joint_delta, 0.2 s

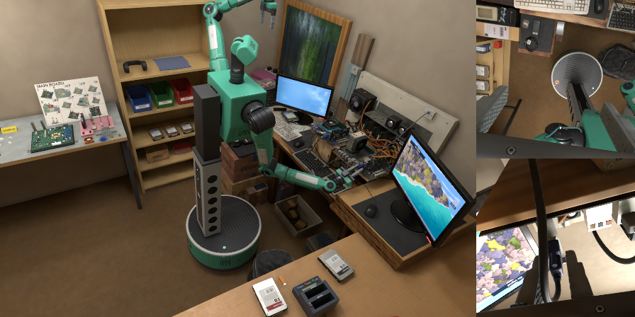R joints 16 -10 48 84 106 -50 70, 644 -460 978, 91 -2 41, -1 100 9, 24. L joints -5 140 46 87 -34 115 -145, 392 315 1586, 0 0 -100, 0 -100 0, 110. Torso joints 748. Base. Camera -584 -1286 2068, 36 68 -64, 90 -43 5

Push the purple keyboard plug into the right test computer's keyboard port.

R472490503537503495517500 L501500500500500500500500 B500500500
